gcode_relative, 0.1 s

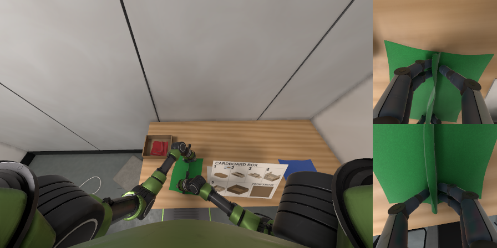R 218 9 17, 0 0 -100, -15 -99 0, 15, tips 0 -18 146, 12 13 146, -12 14 146. L 408 -22 17, 0 1 -100, -15 -99 -1, 9, tips 0 17 146, 12 -10 147, -12 -7 147. Base. Camera 102 -1 971, 56 0 -83, -1 -100 0

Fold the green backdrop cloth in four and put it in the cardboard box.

T1 G91 G1 X0.0 Y0.0 Z0.0 A0.0 B0.0 C0.0 S6.0
T1 M100 (index) 0.0 -1.1 -0.2
T2 G91 G1 X0.0 Y0.0 Z0.0 A0.0 B0.0 C0.0 S0.1
T2 M100 (thumb) 0.0 -1.7 -0.1
T2 M100 (index) 0.0 1.5 0.1
T2 M100 (middle) 0.0 1.4 0.1
